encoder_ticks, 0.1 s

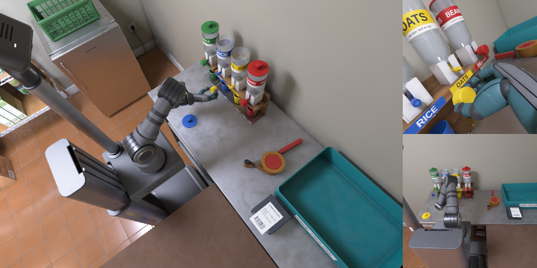R joints -2 50 35 124 48 -94 53, 514 125 142, 95 21 -24, 24 -97 7, 25, tips 14 19 104, 18 57 105, 3 57 105. Torso joints 586. Base. Camera 133 -492 1082, 17 42 -89, 81 -58 -12
2031,2618,2445,3455,2599,980,2647,25,14,19,104,18,57,105,3,57,105,586,0,0,2048

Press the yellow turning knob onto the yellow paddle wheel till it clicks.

2071,2632,2449,3421,2622,943,2767,10,16,51,92,17,35,98,4,48,102,586,0,0,2048
